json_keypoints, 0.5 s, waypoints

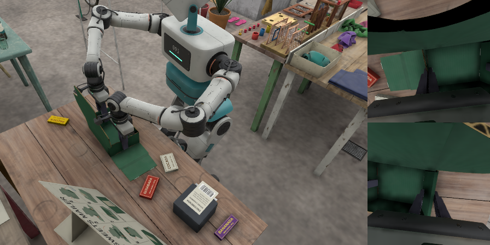R 493 -85 841, 0 6 -100, 6 -100 -6, 31. L 486 116 827, 0 0 -100, 6 -100 0, 2. Base. Camera 735 824 1722, -44 -55 -71, -81 58 6
{"right": {"points": [492.7, -92.0, 961.0, 491.4, -60.0, 842.6, 494.4, -110.5, 839.7]}, "left": {"points": [485.4, 115.8, 947.2, 486.2, 104.8, 827.2, 484.9, 127.0, 827.2]}, "base": [0.0, 0.0, 0.000]}

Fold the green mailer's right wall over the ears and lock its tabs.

{"right": {"points": [497.4, -89.6, 946.1, 496.7, -74.7, 826.2, 498.4, -103.7, 826.1]}, "left": {"points": [485.1, 115.3, 939.2, 485.6, 105.2, 819.3, 484.4, 125.2, 819.2]}, "base": [0.1, 0.0, 0.000]}
